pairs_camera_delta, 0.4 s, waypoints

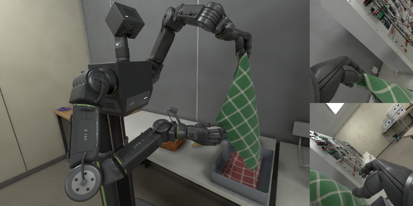R 227 88 536, 92 -15 35, 38 22 -90, 37, tips 12 15 105, 17 64 105, 4 64 106, -11 64 102, -23 66 91. L 341 -179 565, 37 84 39, -90 44 -9, 0, tips 12 -40 104, 18 -48 107, 2 -40 106, -11 -38 102, -23 -40 91. Base. Camera 547, -6 -97 -25

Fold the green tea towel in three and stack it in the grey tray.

R: position x=+0 y=+0 z=+0 grip=+1 thumb thumb_x=+0 thumb_y=+0 thumb_z=+0 ring ring_x=+0 ring_y=+0 ring_z=+0 | L: position x=+0 y=+0 z=+0 thumb thumb_x=+5 thumb_y=-30 thumb_z=-17 index index_x=-1 index_y=+21 index_z=-9 middle middle_x=+3 middle_y=+10 middle_z=-6 ring ring_x=+0 ring_y=-1 ring_z=+0 little little_x=+0 little_y=-1 little_z=+1 | base forward=+0 left=+0 turn_left=+0.0
